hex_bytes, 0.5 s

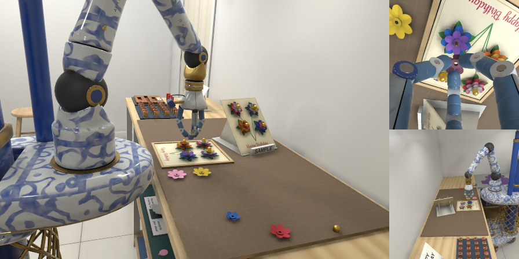R 8 299 841, 0 100 0, -21 0 98, 14, tips 0 -13 146, 14 7 146, -14 8 147. Base. Camera 402, 2 32 95, 100 -7 0

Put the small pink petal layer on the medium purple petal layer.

81A8188058027FE7E3FFD800800800800800800800800800800800800
